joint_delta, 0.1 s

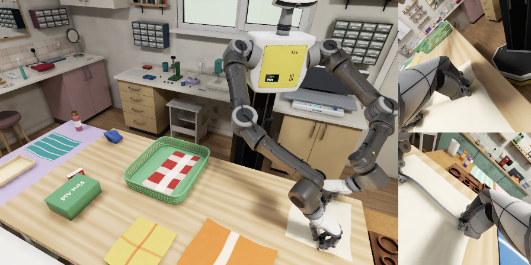R joints 59 18 -64 49 81 -40 -28, 773 -33 875, 2 2 -100, 53 85 3, 0, tips 16 33 132, 23 47 133, 6 49 134, -11 51 132. L joints 58 31 -70 72 107 -67 -83, 605 74 877, 0 -1 -100, 53 85 -1, 0, tips 16 -37 136, 25 -50 134, 3 -52 136, -11 -50 132. Torso joints 875. Base. Camera 1197 -554 1658, -83 11 -55, 12 99 2

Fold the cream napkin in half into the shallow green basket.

R498498502495505501493500t503532487i496484492m499492496r500500500 L496496502492504498493501t506456478i494519490m503511494r500500500 B500500500
